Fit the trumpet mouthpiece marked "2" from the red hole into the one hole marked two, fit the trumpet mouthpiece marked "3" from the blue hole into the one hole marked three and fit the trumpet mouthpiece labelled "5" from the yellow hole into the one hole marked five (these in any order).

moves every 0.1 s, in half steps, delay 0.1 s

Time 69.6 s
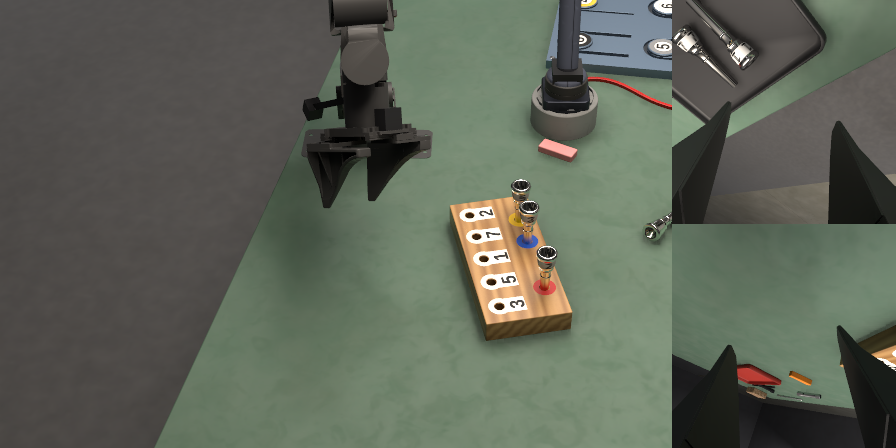C542 R485743526498582443574539554075 L637744507481589459592531525075

hold
R508498503502500498500
R517494507506502494500
R537484513511502491500
R555474516513502487500
R573470520515504483500
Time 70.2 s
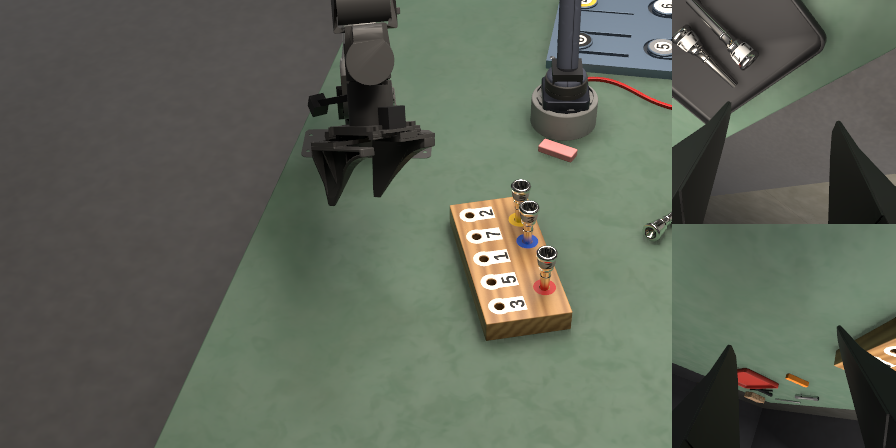C542 R488742528501584446576534555075 L637744507481589459592531525075

R584470525517508483493
R592474527519508485500
R596478530521508488492
R598484530523508490500
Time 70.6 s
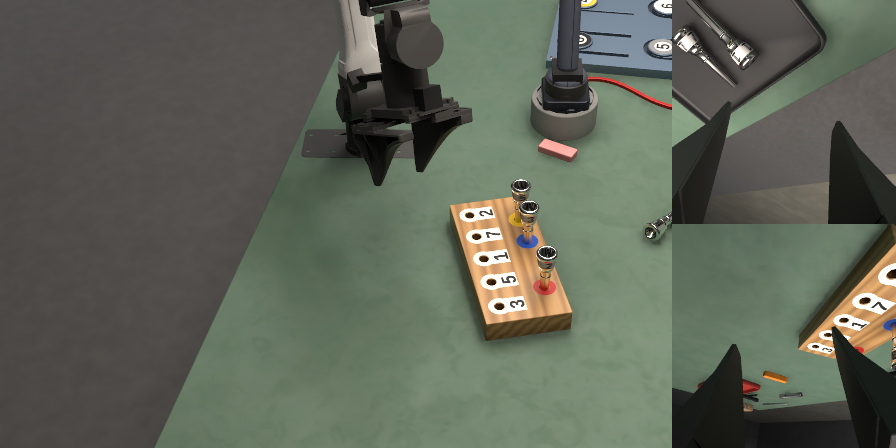C542 R504737532509589456581520556068 L637744507481589459592531525075

R594492530523508492493
R588498529521508494500
R582504527518506495493
R571506522516504497500
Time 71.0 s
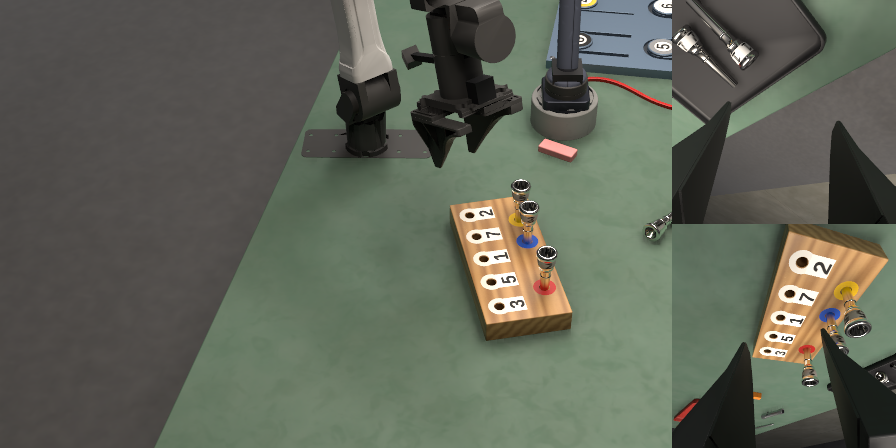C542 R523736538514594469584505554053 L637744507481589459592531525075

R557506519514504499500
R543504513510504501500
R531502511
R519500508504500500500
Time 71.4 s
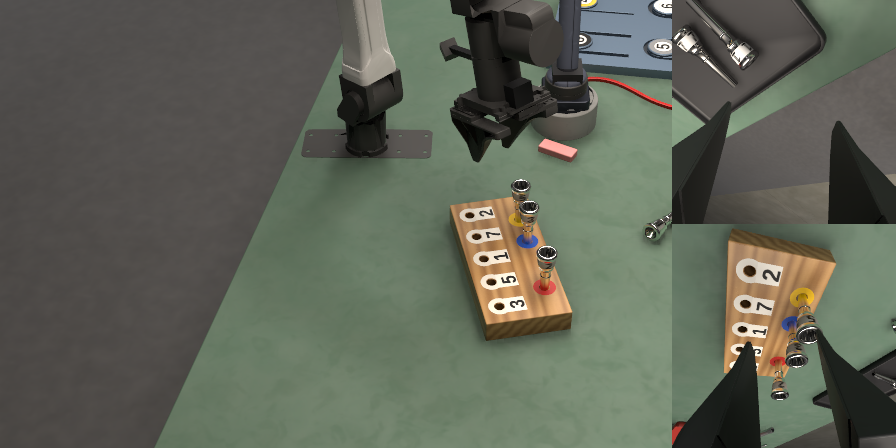C542 R534737542514596477586500551046 L637744507481589459592531525075

hold
R506498500
hold
R504498500502500500492
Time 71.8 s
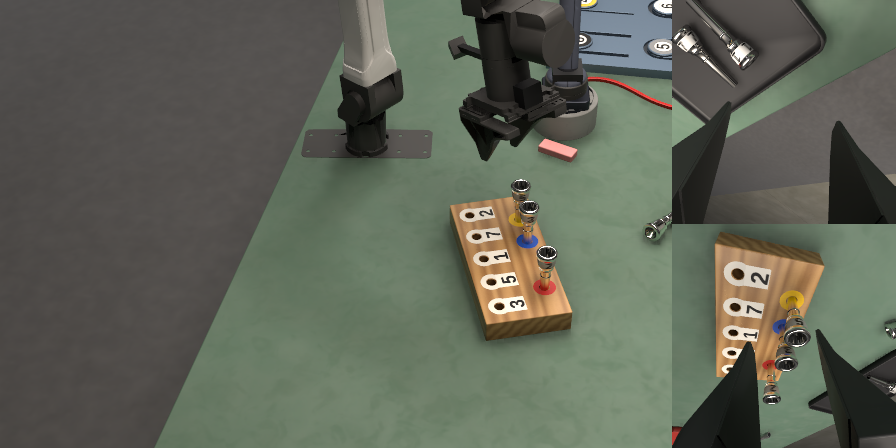C542 R536738542514597478586500552046 L637744507481589459592531525075

R508506497500502500500
R513520489498502500500
R520536481498502500500
R524552480498504502500
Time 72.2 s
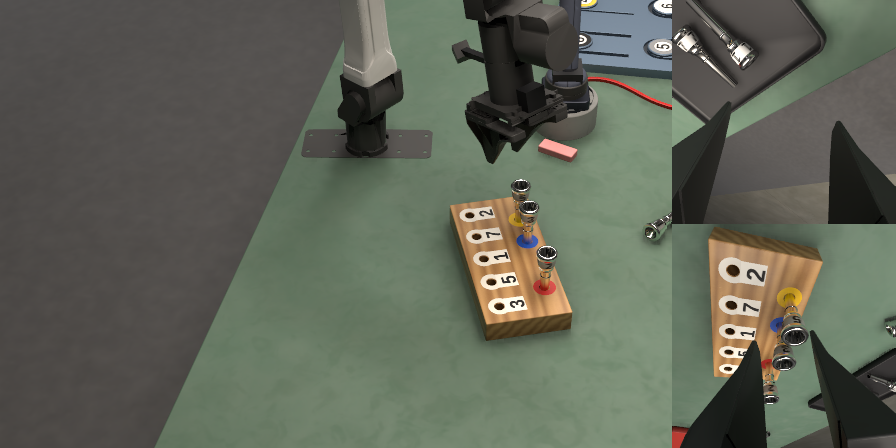C542 R538739541514596477586500551038 L637744507481589459592531525075

R524562480
R520562481500504504500
R511556485500506504500
R505550486
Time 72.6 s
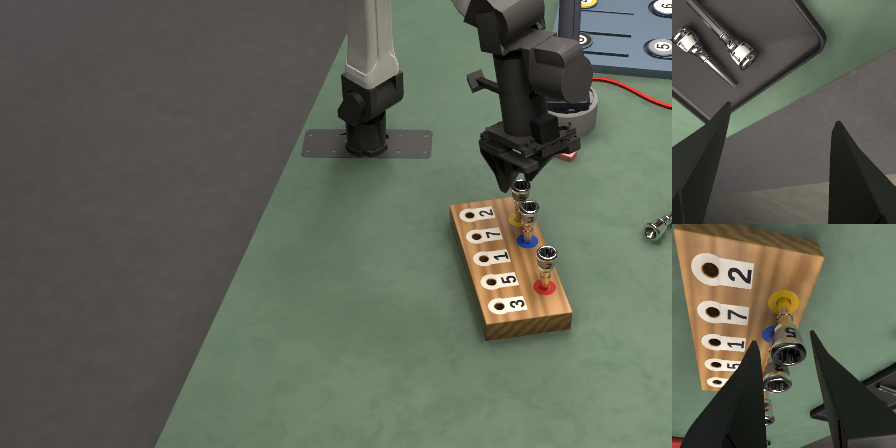C542 R542749537513596476587501549038 L637744507481589459592531525075

R501538490500504502500
R500530494
R498520498
hold
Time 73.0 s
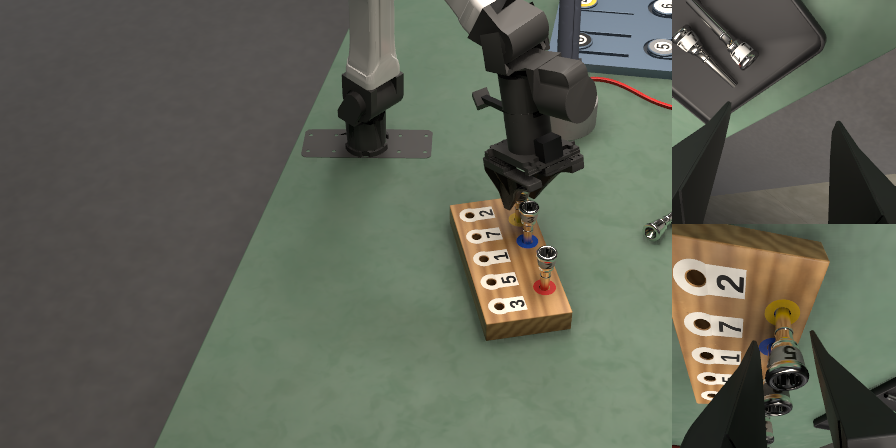C542 R542755535513596475588501548038 L637744507481589459592531525075

hold
R496512498502502502462
hold
hold
hold
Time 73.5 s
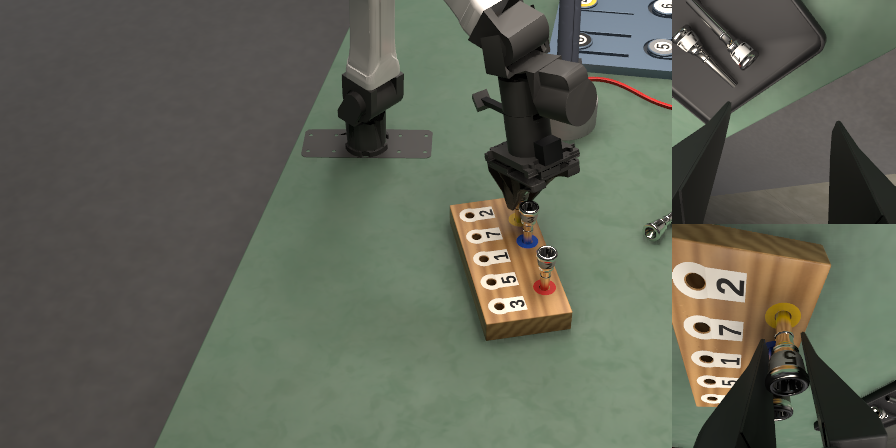C542 R542755535512596476588501548024 L637744507481589459592531525075

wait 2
R498490496498500500500
R500474496496500498500
R500456496
R498442496496502498500
R498426498496504498500
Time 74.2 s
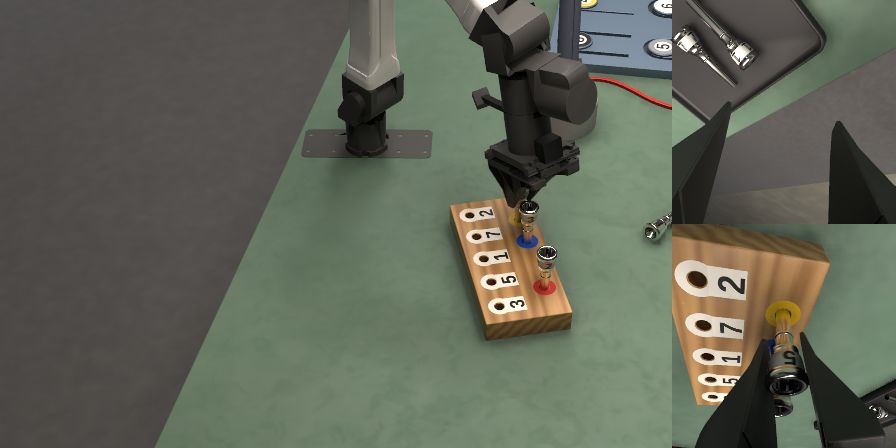C542 R542753535512596476588501548024 L637744507481589459592531525075

R498416498496506498500
R493410487498512500500
R488410475500514502500
R480424448500514500500
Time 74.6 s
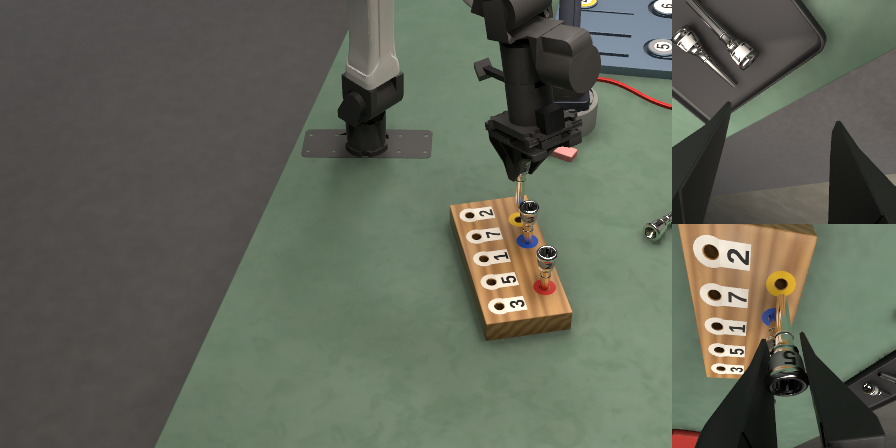C542 R542738535511596476590501544024 L637744507481589459592531525075

R472448426500512500500
R463474411500512500500
R461490407500512500500
R465508407498512498500
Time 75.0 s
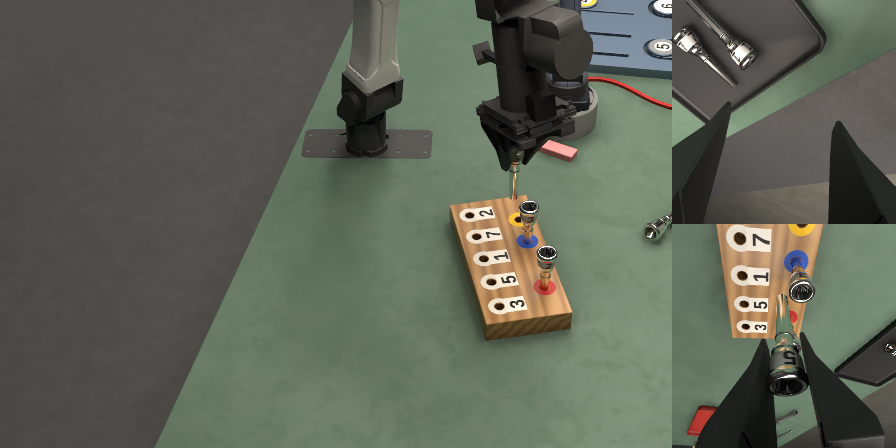C542 R536729520509596474593501536024 L637744507481589459592531525075

R471524413496512498500
R477544438498512500500
R483556461498510500500
R489556481500508500500
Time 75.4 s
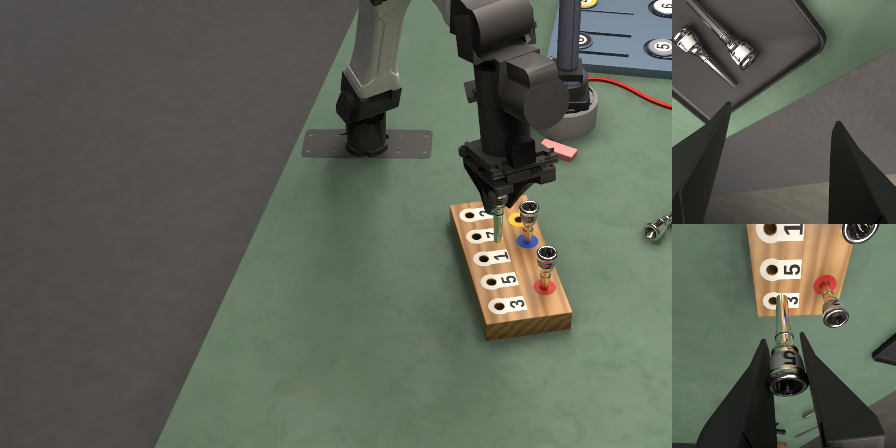C542 R531734507506596473596502529024 L637744507481589459592531525075

R493550491
R496536496
R496526498
hold
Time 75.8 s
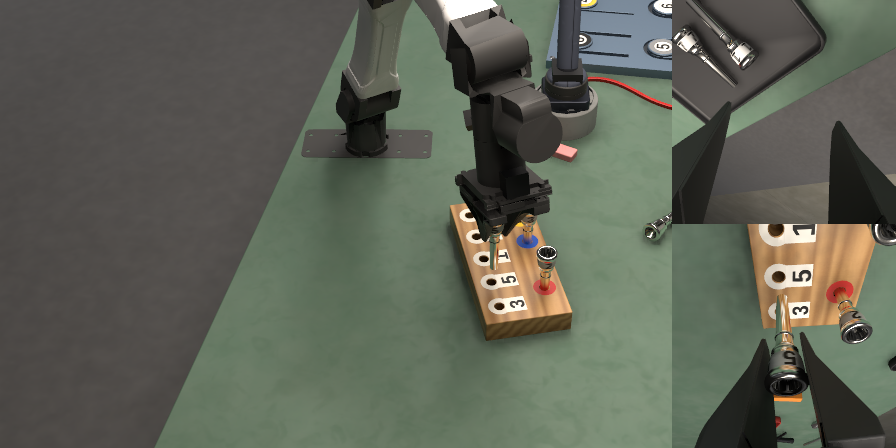C542 R530743505506596473596502527024 L637744507481589459592531525075

R496508496
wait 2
R500504496
R502506496498500498500
R500512498
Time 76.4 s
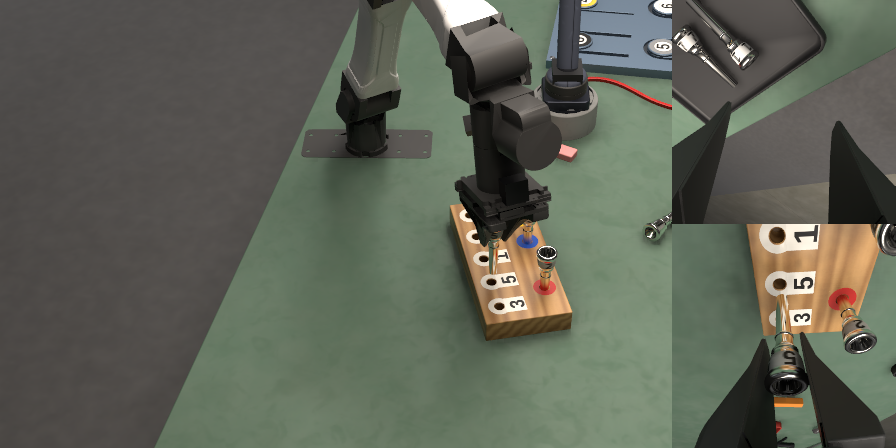C542 R530744506506596474596502527024 L637744507481589459592531525075

R500516498
R500516498498500500500
R500512496
R498512496
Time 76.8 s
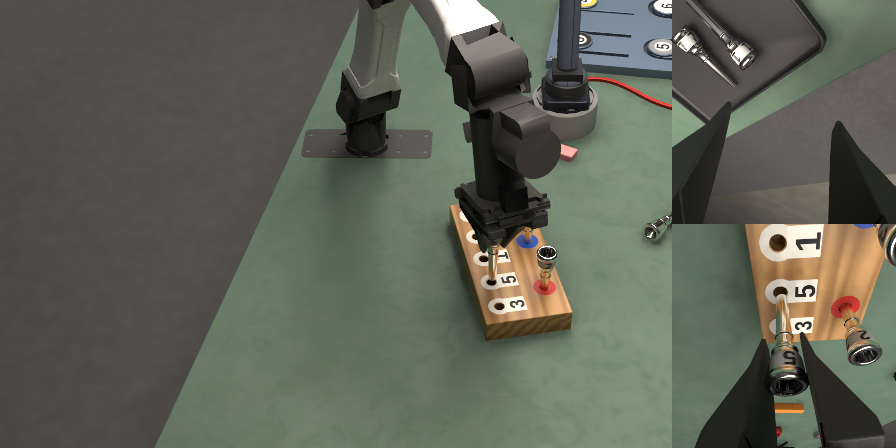C542 R530747506506596474596502527024 L637744507481589459592531525075

R498512496
R500512498
R500510496
R500508496
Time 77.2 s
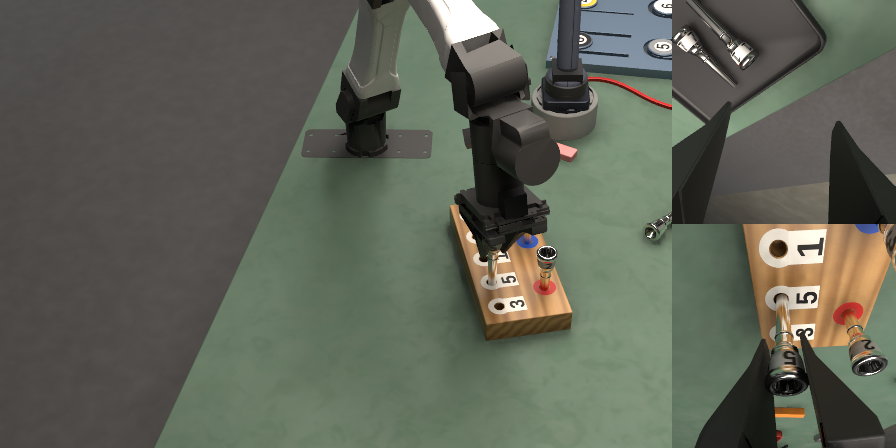C542 R530750506506596474596502527024 L637744507481589459592531525075

hold
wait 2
R500510496498500500500
R502518496
R502524496498500502500
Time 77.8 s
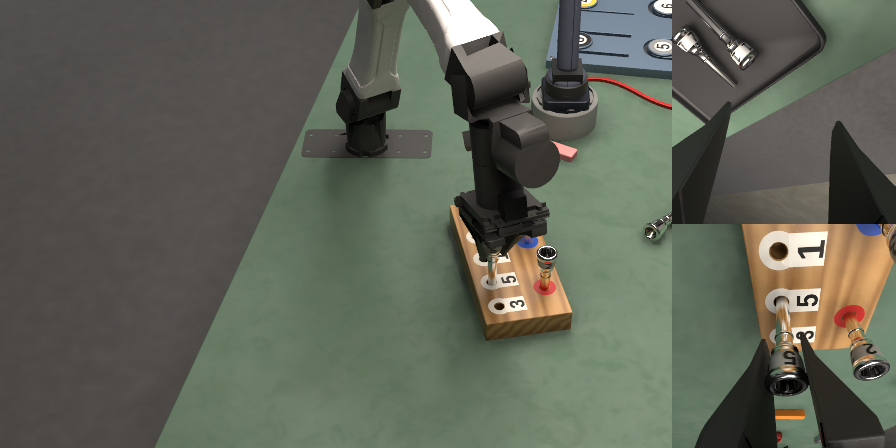C542 R530751506506596474596502527024 L637744507481589459592531525075

R500524496
R502524496
R502522496
R502518496
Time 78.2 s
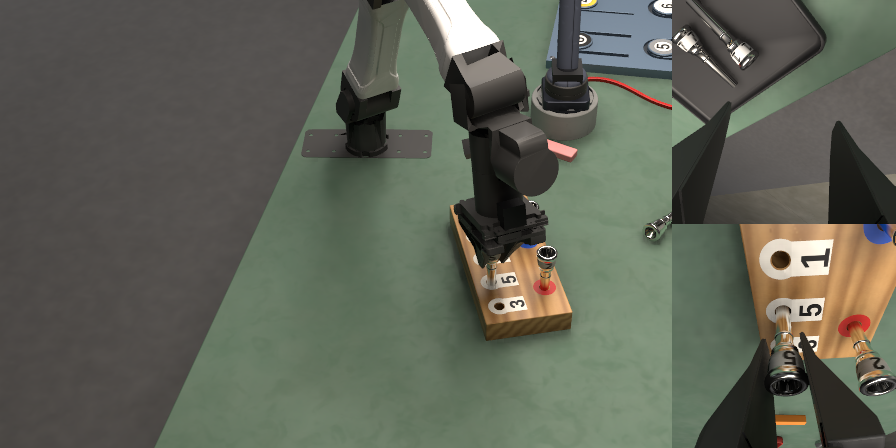C542 R530754506505596474596502527024 L637744507481589459592531525075

R502514496
hold
hold
R500500500500500500500
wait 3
R500500500500500500514
hold
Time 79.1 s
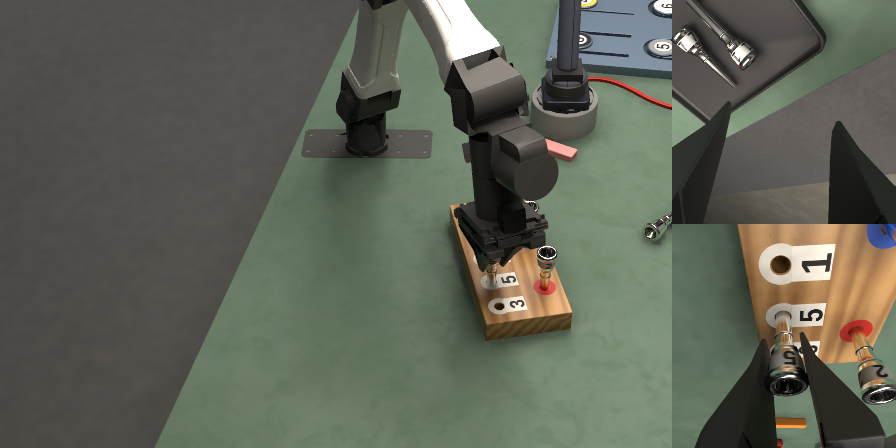C542 R530755506505596473596502527024 L637744507481589459592531525075

hold
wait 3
R502482504498498500500
R503464508
R503438516498492498500
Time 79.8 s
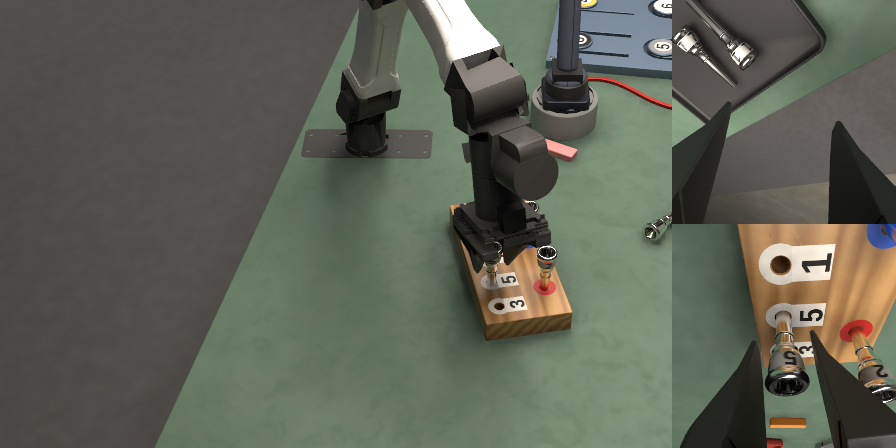C542 R530754507505596474596502527038 L637744507481589459592531525075

R508420525496486496500
R520424546494480496500
R533442565494478496500
R543466570494478498500
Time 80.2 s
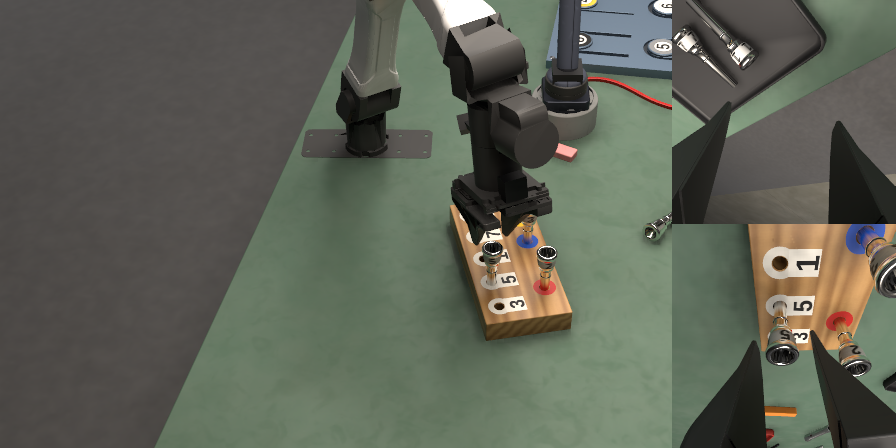C542 R532743513508596474594502535038 L637744507481589459592531525075

R541490567496482500500
R533504559498486500500
R526506548498490500500
R519500534496492498500
